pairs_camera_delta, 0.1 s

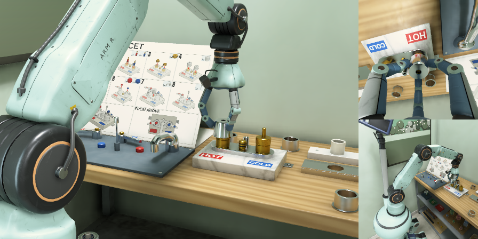R 110 7 1101, -1 97 25, -39 -24 89, 42, tips 0 -28 146, 25 15 146, -25 15 146. Base. Camera 387, 1 -96 -26

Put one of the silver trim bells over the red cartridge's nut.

position x=+0 y=+17 z=+5 grip=-14 thumb thumb_x=+0 thumb_y=+16 thumb_z=-6 index index_x=-19 index_y=-12 index_z=-9 middle middle_x=+19 middle_y=-11 middle_z=-9 | base forward=+0 left=+0 turn_left=+0.0
